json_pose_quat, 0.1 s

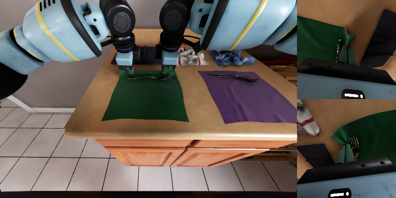R 606 -69 936, 31 0 -95, -95 2 -31, 2. L 609 77 933, 32 1 -95, 95 -4 32, 2. Base. Head 0 49. Camera 231 0 1175, 66 0 -75, 0 -100 0
{"right": {"position": [0.606, -0.069, 0.936], "rotation": [0.112, -0.690, 0.706, -0.111], "gripper": 0.002}, "left": {"position": [0.609, 0.077, 0.933], "rotation": [0.110, 0.712, 0.683, 0.122], "gripper": 0.002}, "base": [0.000, 0.000, 0.000], "head": [0.001, 0.848]}

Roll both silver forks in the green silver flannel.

{"right": {"position": [0.600, -0.069, 0.939], "rotation": [0.146, -0.684, 0.699, -0.150], "gripper": 0.004}, "left": {"position": [0.603, 0.078, 0.936], "rotation": [0.143, 0.705, 0.677, 0.156], "gripper": 0.000}, "head": [0.003, 0.848]}
